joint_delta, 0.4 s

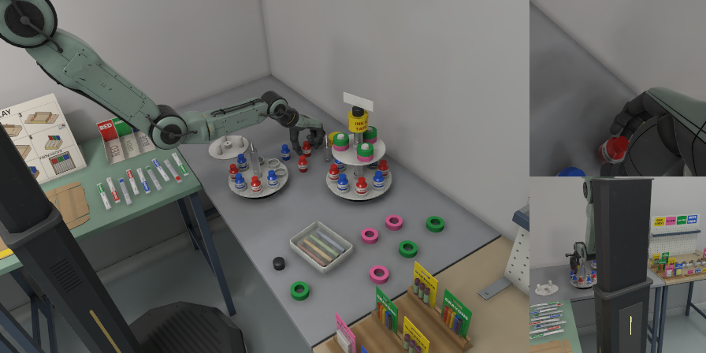R joints 12 23 61 3 -48 -5, 726 -107 35, 0 1 -100, 99 -15 0, 44, tips 19 25 149, 31 88 150, 8 88 150, -13 48 79. Torso joints 797. Base. Camera -124 -989 893, 46 63 -62, 73 -67 -14

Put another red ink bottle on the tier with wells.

R500498502500501500495t500503500i499496500m500496500r500500500 B500500500
